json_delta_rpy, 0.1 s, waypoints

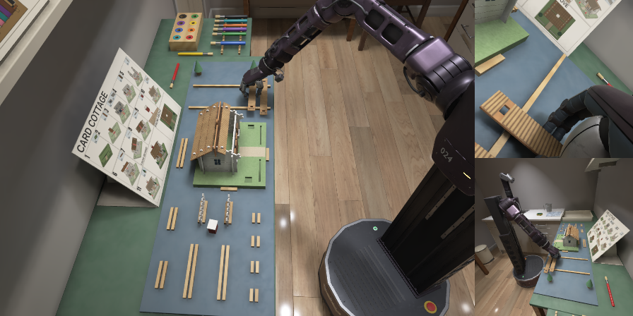R 366 -606 47, 0 0 -100, 91 -41 0, 22, tips 13 22 104, 20 57 105, 5 57 105, -8 34 51, -18 33 46. Base. Camera 709 240 877, -18 -58 -80, -93 36 -5

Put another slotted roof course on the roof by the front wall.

{"arm": {"position": {"x": -0.4, "y": 0.2, "z": 1.6}, "rotation": {"roll": -0.1, "pitch": 0.0, "yaw": 0.0}, "grip": 0.09, "thumb": {"thumb_x": 1.1, "thumb_y": 9.5, "thumb_z": -2.4}, "index": {"index_x": -0.9, "index_y": -5.1, "index_z": -1.1}, "middle": {"middle_x": -0.2, "middle_y": -5.5, "middle_z": -1.9}, "ring": {"ring_x": 0.0, "ring_y": 0.0, "ring_z": -1.1}, "little": {"little_x": 0.1, "little_y": 0.2, "little_z": -1.7}}, "base": {"forward": 0.1, "left": 0.4, "turn_left": 0.0}}
